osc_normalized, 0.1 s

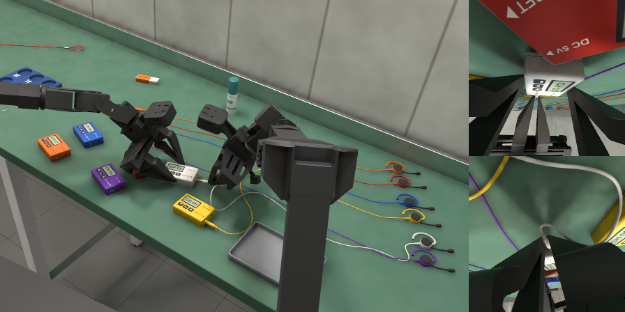R 495 -176 25, -4 56 -83, -99 -12 -4, 5. L 487 -99 25, 23 -68 -69, 97 15 17, 45. Camera -169 -465 659, 74 27 -62, 41 -91 8

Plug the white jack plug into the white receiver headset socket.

[-0.007, -0.001, -0.007, -0.002, 0.012, 0.001, 1.00, 0.000, 0.000, 0.000, 0.000, 0.000, 0.000, -0.07]
